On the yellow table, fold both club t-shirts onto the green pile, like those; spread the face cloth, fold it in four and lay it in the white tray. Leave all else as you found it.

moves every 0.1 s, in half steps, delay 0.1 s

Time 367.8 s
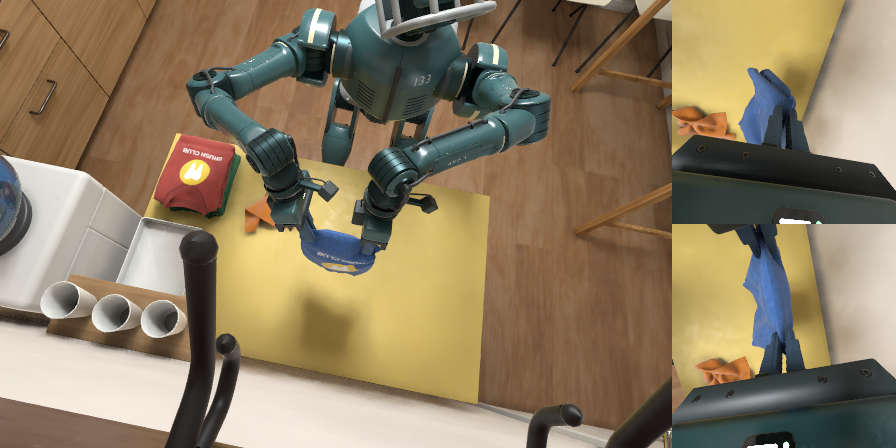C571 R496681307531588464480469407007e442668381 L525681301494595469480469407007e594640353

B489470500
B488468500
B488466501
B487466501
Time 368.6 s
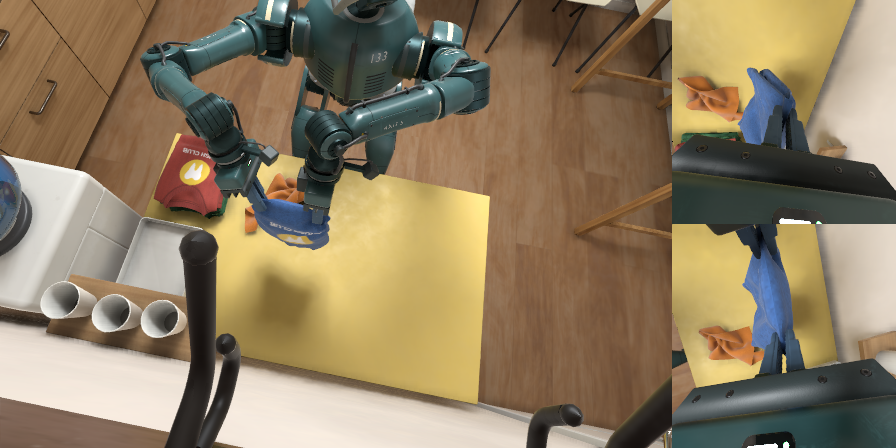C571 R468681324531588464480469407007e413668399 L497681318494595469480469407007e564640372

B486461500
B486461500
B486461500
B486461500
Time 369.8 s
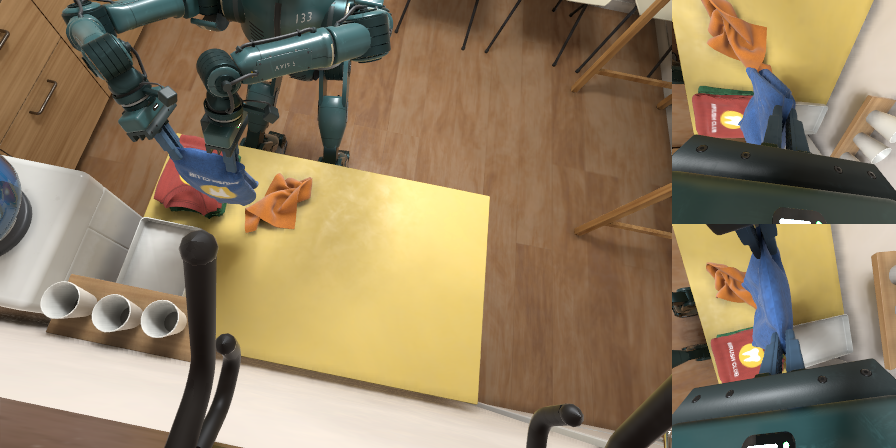C571 R425681351531588464481469407007e371668425 L453681345494595469480469407007e522640397

B489471500
B490473500
B491475500
B492477500
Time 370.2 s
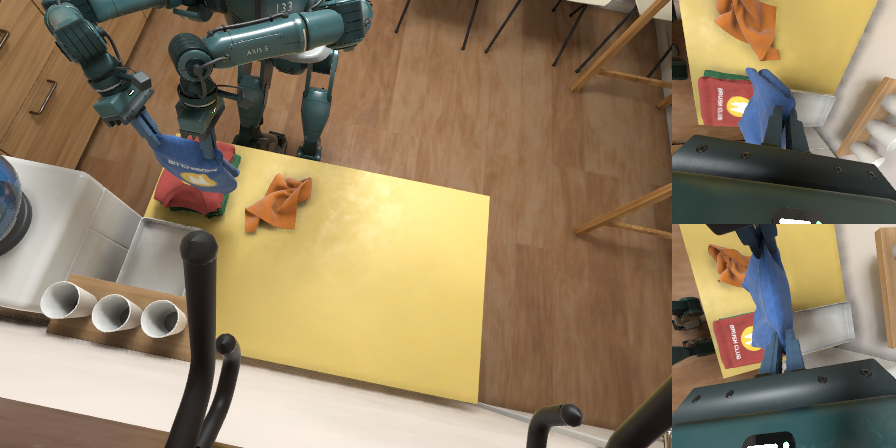C571 R413681358531588464480469407007e359668432 L441681353494595469480469407007e510640405

B492480500
B493482500
B494484500
B495487500
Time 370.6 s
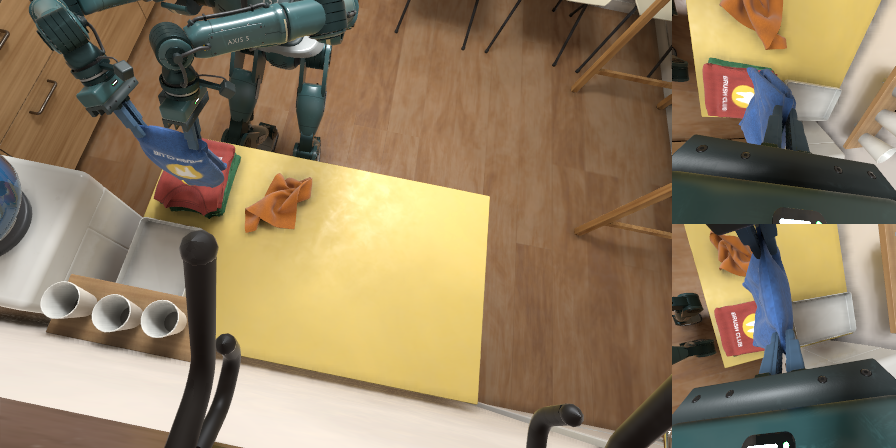C571 R404681364531588464481469407007e349668438 L432681358494595469480469407007e500640411

B496490500
B498492500
B499495500
hold
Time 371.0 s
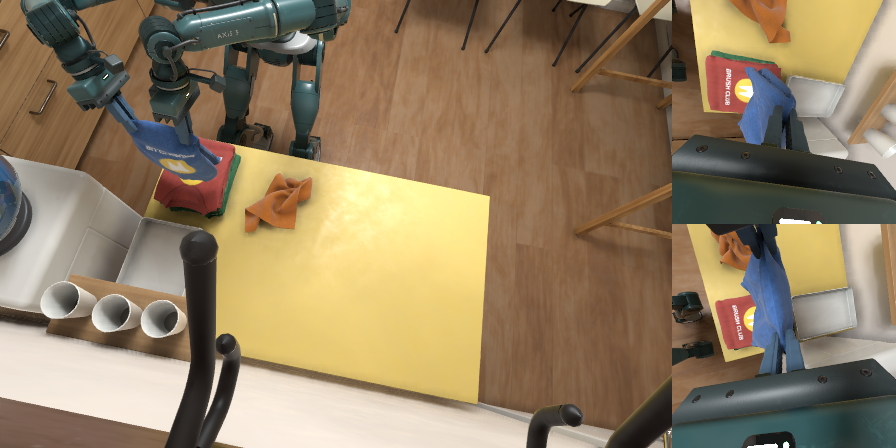C571 R400681366531588464481469407007e346668440 L428681361494595469480469407007e497640413

hold
hold
hold
hold
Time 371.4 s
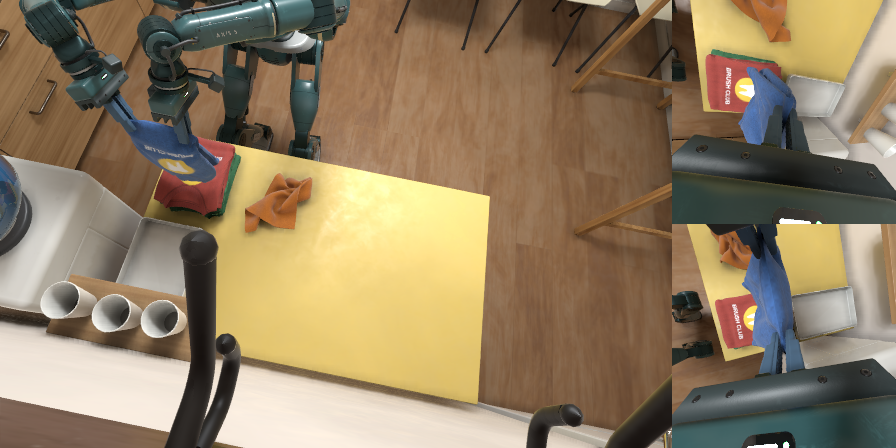C571 R400681366531588464481469407007e346668440 L428681361494595469480469407007e497640413

hold
hold
hold
hold
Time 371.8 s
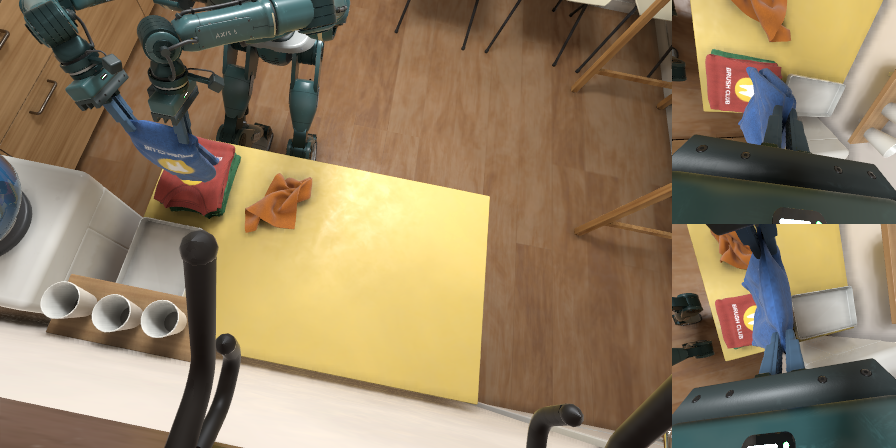C571 R400681366531588464481469407007e346668440 L428681361494595469480469407007e497640413

R496502491498500501500 L498502490498500501500
R494506479494500502500 L493506477494500502500
R491510465492500501500 L488510464492500501500
R487512456490500502500 L487512456490500502500
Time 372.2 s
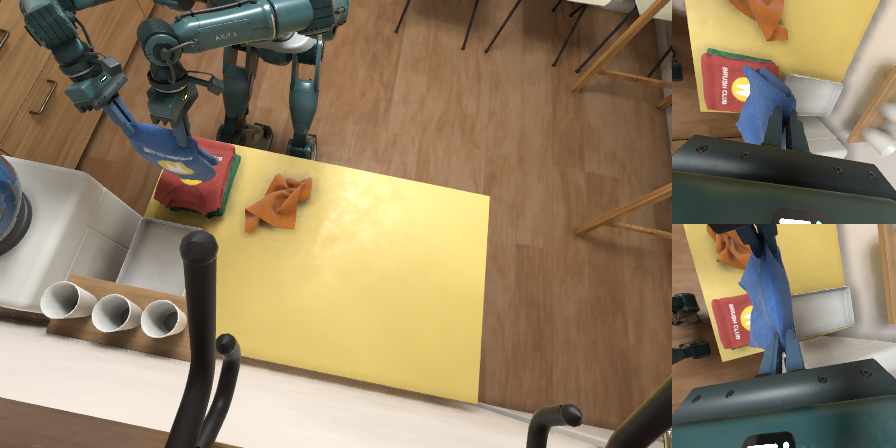C571 R399682363530587462481466408007e347669439 L427682357493594467480466408007e495642412

R487516454488500502500 L488516453488500502500
R488518453486500503500 L488518453486500503500
R487520456486500503500 L487522456487498505500
R489524459488500502500 L490524457489500504500e489514494
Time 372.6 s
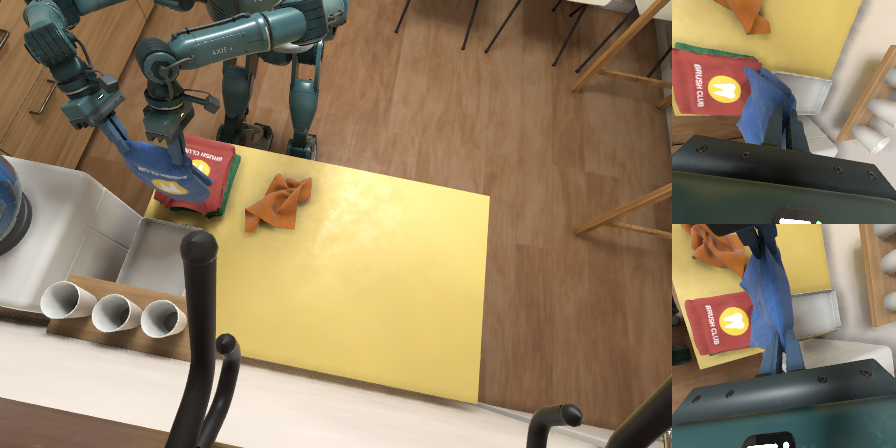C571 R396685353529584454481458411007e348672437 L425685347492591459481458411007e492647409

R491528461490500502500 L491528461490500502500
R492534462493500503500 L491532465492500501500
R492536467493500503500 L492538467493500503500
R494538474492500501500 L496538472493500503500
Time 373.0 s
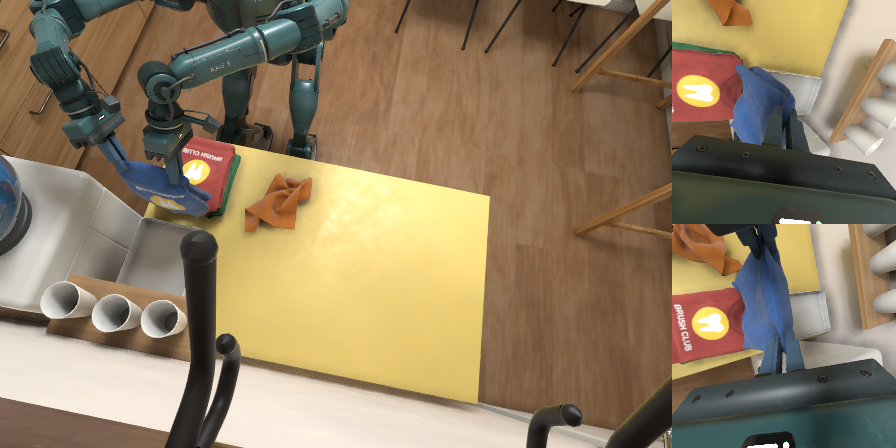C571 R395691345527582449482453414007e349674435 L423691339491588454481453414007e490650408

R498540490494500500500 L498542490494500502500
R501544508496500501500 L501542508496500501500
R505536524 L507536523e523488500
R507528536498500501500 L509528535498498501500
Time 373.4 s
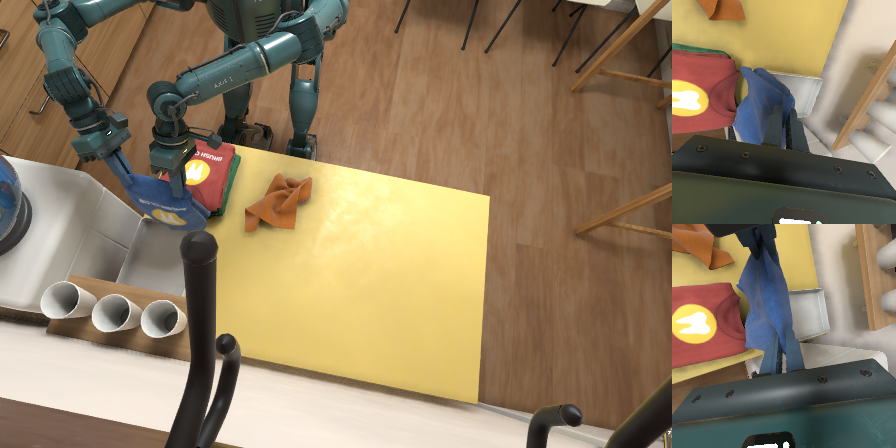C571 R394701344526580446482449416007e346681437 L423701337489586450482449416007e493652406

R510516543 L510518543
R510512548 L510510548498500501500
R510508548498500501500 L512506549
R510508548 L510508548498500501500
